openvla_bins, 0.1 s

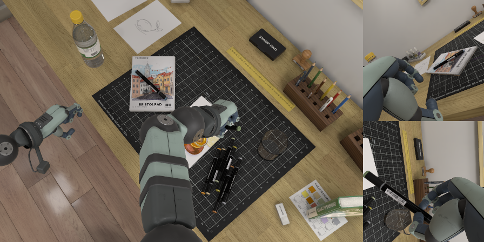R 108 15 819, 37 51 77, 45 -83 33, 2, tips 14 28 91, 16 46 92, 6 38 52, -8 36 47. L -273 5 911, 42 12 90, -44 89 9, 20, tips 13 -16 91, 14 -62 92, 5 -36 62, -8 -34 56. Camera 945, 0 -38 -93

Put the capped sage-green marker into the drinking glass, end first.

143 129 125 122 139 124 0 128 128 128 128 128 128 128 128 128 128 128 128 128 128 128 128 128 128 65 128 128 128 128 128 128 128 128 128 128 128 128
